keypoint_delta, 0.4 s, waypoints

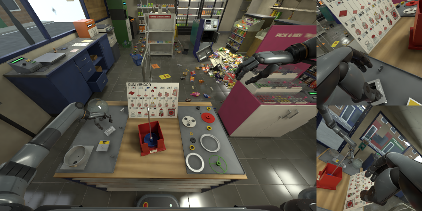R 360 239 387, -39 92 9, -90 -40 18, 33, tips 17 22 124, 26 71 125, 6 71 125, -13 40 67. L -375 640 430, 26 95 -20, -56 -2 -83, 57, tips 17 -10 124, 27 -84 125, 6 -84 125, -13 -40 66. Base. Head 0 46. Camera 743, 0 72 70, 100 0 0

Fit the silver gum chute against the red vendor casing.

R500500500t500499500i500500500m500500500r500500501 L498568504490500494509498492t500501500i500500500m500500501r500500499 B500500500
